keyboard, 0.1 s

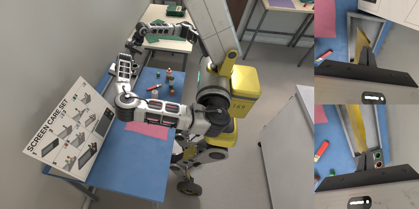R -171 653 911, -42 90 -14, -90 -39 20, 2. L -217 653 698, -33 91 24, -90 -38 21, 2. Base. Camera 839, 0 77 64, 100 0 0

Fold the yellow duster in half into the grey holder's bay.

R> a23 w6 j2 x2 L> a23 f1 w5 j2 x2
